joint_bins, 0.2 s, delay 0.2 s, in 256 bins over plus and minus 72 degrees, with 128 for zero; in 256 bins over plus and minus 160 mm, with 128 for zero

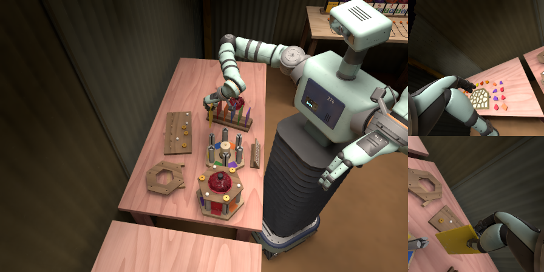R joints 67 74 -65 131 107 -140 150, 397 -310 1163, -11 -25 -96, 82 -57 5, 0, tips 13 33 105, 20 46 105, 5 46 106. L joints 119 86 -68 87 140 -122 72, 422 342 1529, 0 0 -100, -100 0 0, 81, tips 13 10 103, 18 -89 104, 3 -90 105. Torso joints 412. Base. Camera 791 481 1987, -27 -60 -76, -90 44 -3

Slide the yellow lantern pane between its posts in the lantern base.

120 121 130 125 117 130 123 2 128 128 128 128 128 128 128 128 128 128 128 128 128 128 128 128 255 128 128 128 128 128 128 128 128 128 128 128 128 128
